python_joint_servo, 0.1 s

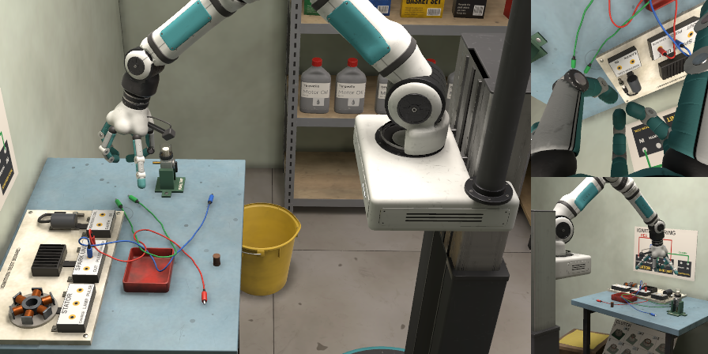R joints 12 38 94 14 33 -35, 700 -97 193, 28 8 -96, 94 20 29, 18, tips 0 -17 132, 113 -37 129, 10 13 132, -10 13 133, -113 -36 129. Torso joints 808. Base. Camera 377 1340 1145, -1 -82 -57, -100 0 1
arm.servo_j([0.206, 0.663, 1.643, 0.251, 0.576, -0.608])
arm.gripper.move(0.018)
arm.move_thumb(0.000, -0.017, 0.132)
arm.move_index(0.113, -0.037, 0.129)
arm.move_middle(0.010, 0.013, 0.132)
arm.move_ring(-0.010, 0.013, 0.133)
arm.move_little(-0.113, -0.036, 0.129)
torso.move(0.808)
base.move(0.000, 0.000, 0.000)

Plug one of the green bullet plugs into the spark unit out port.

arm.servo_j([0.235, 0.736, 1.495, 0.126, 0.760, -0.779])
arm.move_middle(0.010, 0.014, 0.132)
